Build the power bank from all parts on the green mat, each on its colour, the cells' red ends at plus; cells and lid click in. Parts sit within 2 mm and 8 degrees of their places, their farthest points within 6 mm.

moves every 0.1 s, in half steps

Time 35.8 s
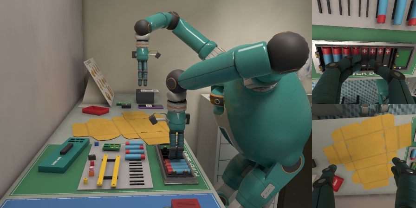C512 R480541570500600499510499400126t500425646i512574647m488574647e515471635 L511584461499599511491489599017t500520646i512485645m488486645e569503412

L501508496i500490503m500489503
L501496496i500489503m500488503
L500482494500496500500i500489503m500488503
L494482497500480500500i500490502m500490502
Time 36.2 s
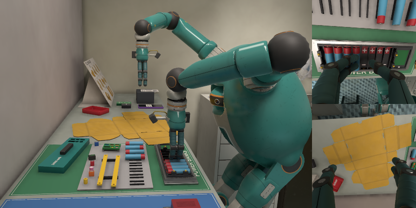C512 R480541570500600499510499400126t500425646i512574647m488574647e515471635 L511582460499599511490489599025t500520646i512477648m488477648e570502412

L487488504499460499500i500499500m500500499
L479492507496436499500i500505499m500505499
L470494507496418499500m500506499
L467498507497410497500i500505499e465496509
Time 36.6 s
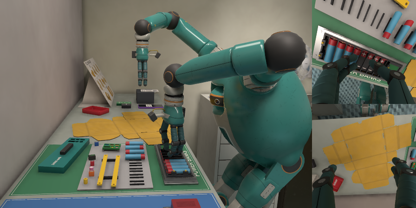C512 R480541570500600499510499400126t500425646i512574647m488574647e515471635 L506580461496600508447491585025t500520646i512478648m488478647e567502412

L467500507496408496500
L469500508496408496500
L469502508496410496500
L467500507499410496500
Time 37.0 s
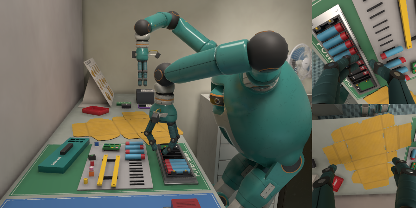C512 R480541570500600499510499400126t500425646i512574647m488574647e515470635 L499580463496600502405496531023t500520646i512480647m488480647e557502415

L467498507499408496500e463500514
L469500508500408494500e463496517
L467500507501408496500e466498517
L469500505501408496500e472500514
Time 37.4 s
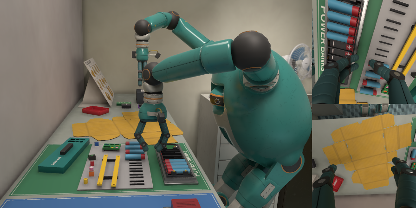C512 R480542570500600499510499400126t500425646i512574647m488574647e515470635 L492580464499600501407500463023t500520646i512480647m488480647e549502418

L469500505501408496500e472502514
L470500507503408497500e474502514
L467500507503408497500e479498512
L467502507503408497500
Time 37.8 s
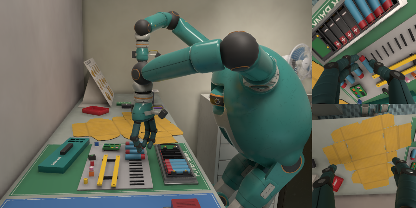C512 R480541570500600499510499400126t500425646i512574647m488574647e515470635 L485580466502600503454503411023t500520646i512480647m488480647e544502421

L469504505504412499500
L476510504503430500500
L483512503503450500500
L491508503501474501500
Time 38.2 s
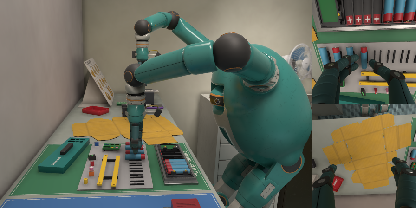C512 R480541570500600499510499400126t500425646i512574647m488574647e515470635 L480582467500600506506506400023t500520646i512480647m488480647e540504423

hold
L500500500500500500500
hold
L500504500500500500500
L503518500
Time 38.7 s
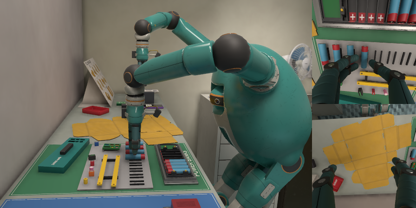C512 R480541570500600499510499400126t500425646i512574647m488574647e515470635 L479582467500600506509506401023t500520646i512480647m488480647e540504423

L504530501
L503528500
L500520500
L500510500
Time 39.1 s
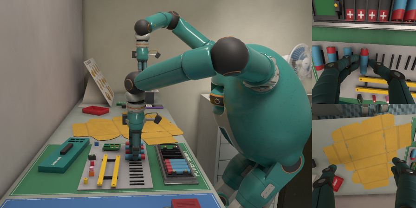C512 R480541570500600499510499400126t500425646i512574647m488574647e515470635 L480588467500600506509506401023t500520646i512480647m488480647e539506423

hold
hold
Lt500494500i500506500m500506500
hold
Lt500494500i500506500m500506500
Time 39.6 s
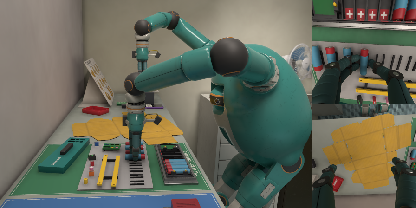C512 R480541570500600499510499400126t500425646i512574647m488574647e515470635 L480588467500600506509506401016t500517646i512484647m488483647e539506423

Lt500499499m500507499
Lt500496498i500503498m500503498
Lt500492497i500506498m500505498
Lt500489496i500507497m500507497
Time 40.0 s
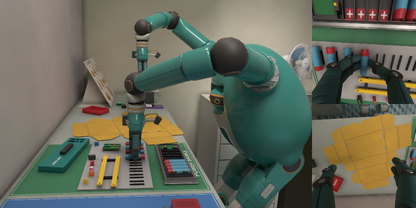C512 R480541570500600499510499400126t500425646i512574647m488574647e515470635 L480588467500600506509506401014t500516646i512485647m488485647e539506423

hold
L500496500
L500486500i500508497
L503476500500506500500
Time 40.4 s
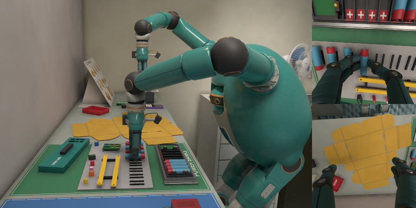C512 R480541570500600499510499400126t500425646i512574647m488574647e515470635 L480587467500600506509506401013t500515646i512485647m488485647e539506423

L508468500500520500500
L516468499503544500500
L524474496507570499500e521486490
L528484495509588497500
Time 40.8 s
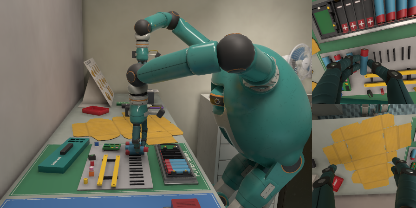C512 R480541570500600499510499400126t500425646i512574647m488574647e515470635 L483580467502600508477508403013t500515646i512485647m488485647e543503422

L528490495507592496500
L530498496509592494500
L531500495507594493500
L531500495504594493500
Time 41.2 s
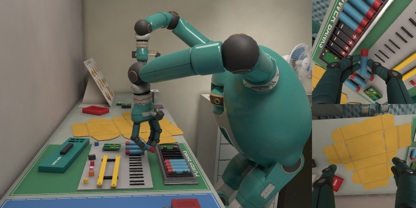C512 R480541570500600499510499400126t500425646i512574647m488574647e515470635 L490579465512599509420515442013t500515646i512485647m488485647e545504420

L531500498503592492500
L530500499502594490500e491496506
L530500499502594490500e490494507
L531500498500592492500e491500506
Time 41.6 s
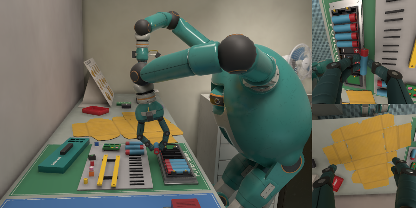C512 R480541570500600499510499400126t500425646i512574647m488574647e515470635 L497579465521598498403522509013t500515646i512485647m488485647e543504421

L533500496497592491500e493502504
L533500496496594493500e497498503
L531500498496592493500e501492501
L534504498493592493500
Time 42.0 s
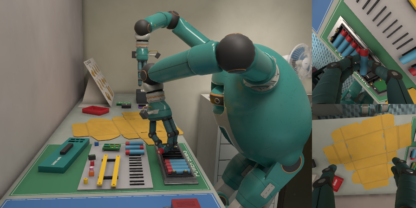C512 R480542570500600499510499400126t500425646i512574647m488574647e515470635 L504580463519596480433528569013t500515646i512485647m488485647e543504422

L534504498492592494500
L530506499493580496500
L523512497494560497500
L513512499499538499500
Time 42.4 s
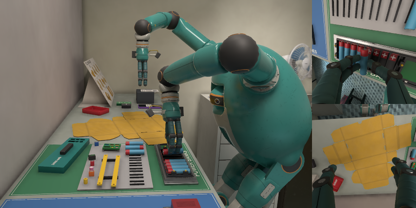C512 R480541570500600499510499400126t500425646i512574647m488574647e515470635 L511581462505594467484534593013t500515646i512485647m488485647e544504420

L506506500500516500500
hold
hold
hold
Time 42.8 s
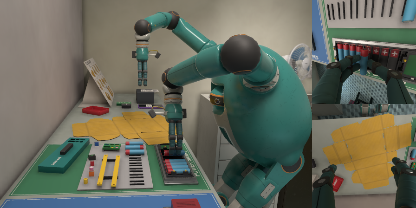C512 R480541570500600499510499400126t500425646i512574647m488574647e515470635 L511582462503594466491534594013t500515646i512485647m488485647e545505420

L500508500
L500516500500498500500
L499514501
hold
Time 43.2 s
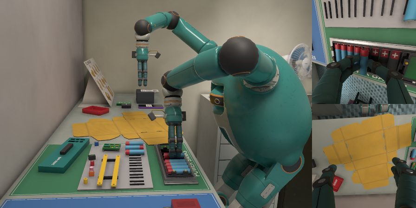C512 R480541570500600499510499400126t500425646i512574647m488574647e515470635 L511584462503594466490534594013t500515646i512485647m488485647e544506420

L500500500
hold
Lt500493497i500505498m500505498
L500502500t500498499i500502499m500502499
Lt500501500i500499500m500499500
L500504500t500502500i500498500m500498500
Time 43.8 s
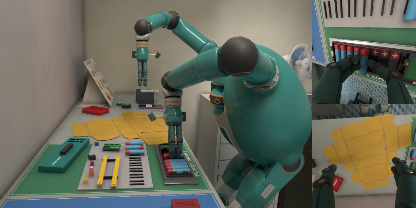C512 R480541570500600499510499400126t500425646i512574647m488574647e515470635 L511585462503594466490534594015t500517646i512484647m488484647e544506420

L499502499503500500500t500503500i500497500m500496500
L499490499516500502500t500503500i500496500m500496500
L500480500528500503500t500503500i500497500m500497500
L501478504537500503500i500499500m500499500
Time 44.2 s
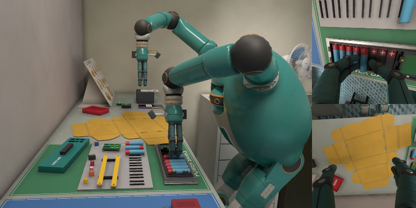C512 R480541570500600499510499400126t500425646i512574647m488574647e515470635 L511582463502598481490520598022t500520646i512481647m488480647e551504417

L501484510540500503500
L498490510538500505500
L497494508535500505500
L499500504523500503500
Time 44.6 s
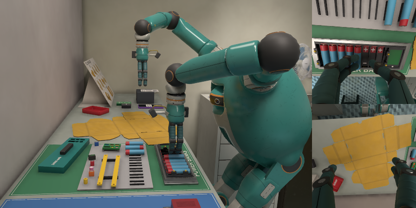C512 R480541570500600499510499400126t500425646i512574647m488574647e515470635 L511580465499600508489492599022t500520646i512481647m488480647e564503413

L500508500511500500500
L501514499
L500518500
L500520500
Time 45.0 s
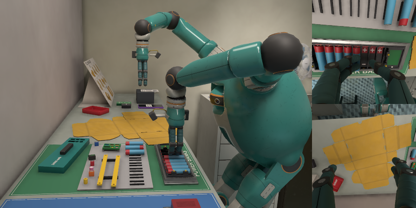C512 R480541570500600499510499400126t500425646i512574647m488574647e515470635 L511583466499599511490489599019t500520646i512484646m488484646e566503412

L500522497i500497501
Li500496501m500496501
L501510499i500494502
Li500493502m500493502
Li500492503m500492503
L501506499i500491503m500491503
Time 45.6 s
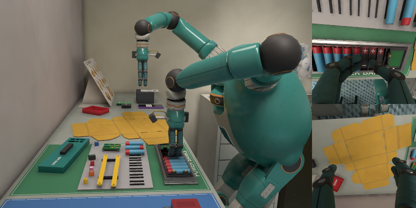C512 R480541570500600499510499400126t500425646i512574647m488574647e515470635 L511584466499599511489489599018t500520646i512485645m488485645e565504412

L500494497i500490503m500491503
L497482497i500490503m500490503
L482480504499500501500i500491502
L462484515496502501500i500500499m500501500e459496512
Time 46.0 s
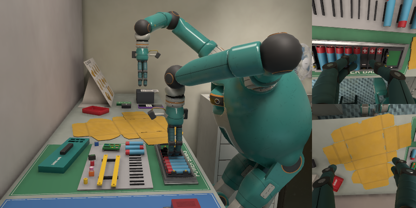C512 R480541570500600499510499400126t500425646i512574647m488574647e515470635 L509581466499599510489490599027t500520646i512476648m488476648e565503413

L432492527493502498500i500504499m500504499e419502526
L408498534492500497500i500505499m500505499e399506537
L398500535490500498500
L403502533490500501500i500502500
